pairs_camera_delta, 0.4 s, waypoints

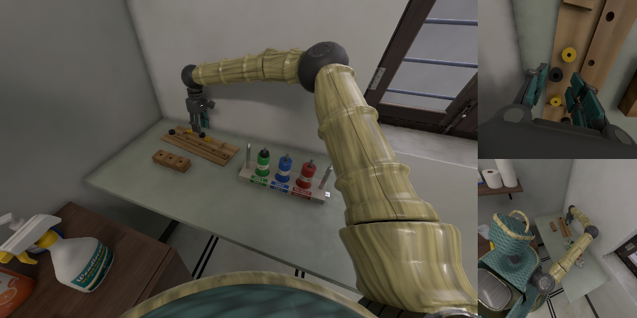R -181 -155 890, 0 73 69, -59 55 -59, 43. Base. Head -13 44. Camera 1464, 0 -72 -69

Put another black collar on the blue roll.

position x=+0 y=+24 z=+27 rotation rx=+0.3 ry=+0.0 rz=+0.0 | base forward=+0 left=+0 turn_left=+0.0
